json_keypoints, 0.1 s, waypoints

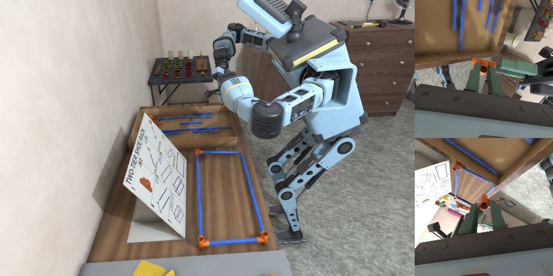R 423 -29 220, 1 71 -70, -71 -49 -51, 23. L 421 25 214, 1 -70 -71, 0 -71 70, 15. Base. Camera 514 1191 770, 0 -83 -55, -100 3 -3
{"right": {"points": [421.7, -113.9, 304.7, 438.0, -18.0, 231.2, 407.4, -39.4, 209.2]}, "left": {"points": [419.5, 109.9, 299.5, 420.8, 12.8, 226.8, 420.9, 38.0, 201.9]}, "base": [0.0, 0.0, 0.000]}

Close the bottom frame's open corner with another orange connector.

{"right": {"points": [420.7, -103.0, 294.2, 437.0, -7.0, 220.8, 406.4, -28.5, 198.8]}, "left": {"points": [420.2, 109.4, 299.9, 420.8, 18.1, 221.5, 420.7, 32.4, 207.4]}, "base": [0.0, 0.4, 0.000]}
